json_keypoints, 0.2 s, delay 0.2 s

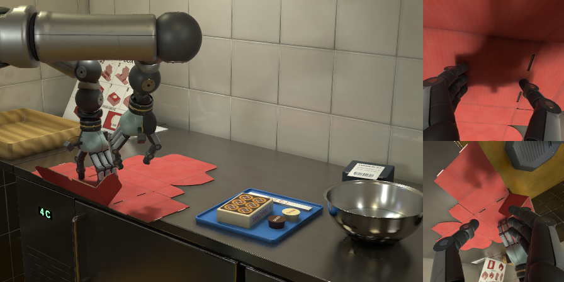R 496 -155 132, 8 31 -95, -84 53 10, 53, tips 0 -36 145, 23 35 146, 0 35 147, -23 35 147. L 532 54 19, 0 -1 -100, 2 100 -1, 95, tips 0 58 145, 23 -55 146, 0 -55 146, -23 -58 146. Base. Camera -558 -1325 632, 73 63 -28, 65 -76 0
{"right": {"points": [485.5, -192.5, 245.8, 526.7, -174.7, 128.6, 464.8, -135.8, 135.8], "thumb": [0.0, -36.3, 144.7], "index": [23.0, 34.8, 146.4], "middle": [0.0, 34.8, 146.5], "ring": [-23.0, 34.9, 146.7]}, "left": {"points": [532.0, 55.2, 139.5, 533.1, 111.8, 19.0, 530.9, -3.2, 19.9], "thumb": [0.0, 57.8, 144.8], "index": [23.0, -54.8, 146.5], "middle": [0.0, -55.0, 146.5], "ring": [-23.0, -57.5, 146.4]}, "base": [0.0, 0.0, 0.000]}

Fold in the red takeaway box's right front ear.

{"right": {"points": [526.5, -229.4, 240.5, 559.4, -207.3, 120.1, 504.9, -150.8, 143.4], "thumb": [0.0, -40.3, 144.7], "index": [23.0, 39.4, 146.4], "middle": [0.0, 39.0, 146.5], "ring": [-23.0, 39.5, 146.6]}, "left": {"points": [532.4, 53.9, 129.5, 533.0, 112.5, 10.1, 531.3, -2.1, 8.9], "thumb": [0.0, 57.2, 145.4], "index": [23.0, -57.4, 146.4], "middle": [0.0, -54.0, 146.4], "ring": [-23.0, -55.4, 146.0]}}
